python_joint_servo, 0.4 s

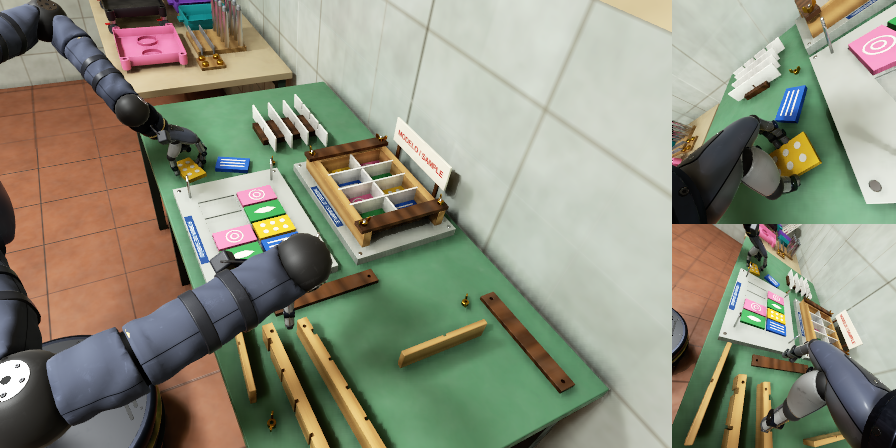R joints 79 88 -74 89 120 -74 -57, 460 -473 172, 1 0 -100, 57 82 1, 95, tips 15 -8 124, 24 101 126, 7 102 125, -10 40 66, -21 39 60. L joints 90 38 -114 114 40 -69 99, 529 134 17, 1 -1 -100, -99 -11 -1, 48, tips 15 -15 124, 24 -78 125, 6 -78 125, -10 -41 59, -21 -40 53. Torso joints 657. Base. Camera 181 -884 801, 48 55 -68, 80 -59 9
right.servo_j([1.380, 1.534, -1.283, 1.555, 2.095, -1.285, -0.994])
right.gripper.move(0.095)
right.move_thumb(0.015, -0.008, 0.124)
right.move_index(0.024, 0.101, 0.126)
right.move_middle(0.007, 0.102, 0.125)
right.move_ring(-0.010, 0.040, 0.066)
right.move_little(-0.021, 0.039, 0.060)
left.servo_j([1.575, 0.662, -1.990, 1.986, 0.696, -1.205, 1.736])
left.gripper.move(0.048)
left.move_thumb(0.015, -0.015, 0.124)
left.move_index(0.024, -0.078, 0.125)
left.move_middle(0.006, -0.078, 0.125)
left.move_ring(-0.010, -0.041, 0.059)
left.move_little(-0.021, -0.040, 0.053)
torso.move(0.657)
base.move(0.000, 0.000, 0.000)

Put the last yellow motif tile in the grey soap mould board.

right.servo_j([1.381, 1.534, -1.282, 1.556, 2.095, -1.286, -0.993])
right.move_thumb(0.015, -0.008, 0.125)
right.move_index(0.024, 0.102, 0.126)
right.move_little(-0.021, 0.039, 0.059)
left.servo_j([1.634, 0.672, -1.988, 2.013, 0.750, -1.203, 1.701])
left.gripper.move(0.034)
left.move_thumb(0.017, -0.036, 0.120)
left.move_index(0.023, -0.067, 0.124)
left.move_middle(0.006, -0.068, 0.123)
left.move_ring(-0.011, -0.042, 0.057)
left.move_little(-0.021, -0.041, 0.051)
